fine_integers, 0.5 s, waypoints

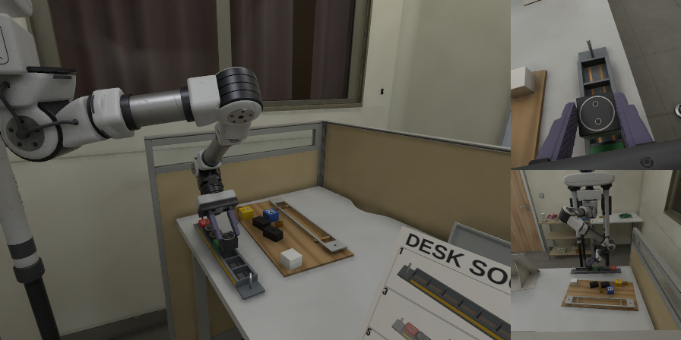R 587 -18 90, -1 -75 -66, -100 1 0, 41. Base. Camera 326 -648 480, 46 84 -29, 87 -49 -1
58733,-1818,8955,17100,-17208,7696,4094,0,0,0

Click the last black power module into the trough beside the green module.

58722,-1671,8255,17103,-17215,7684,3285,-28,20,3
